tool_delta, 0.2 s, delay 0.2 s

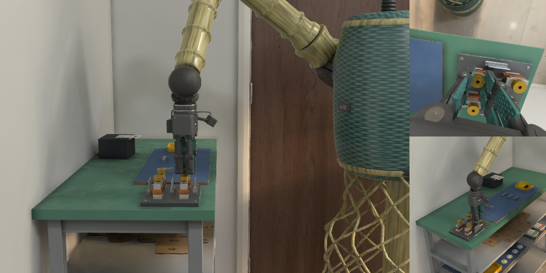R -53 318 1485, 0 100 0, -18 0 -98, 21. Camera 394, 0 16 99, 100 0 0

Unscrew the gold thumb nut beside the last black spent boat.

R499499501500500392493
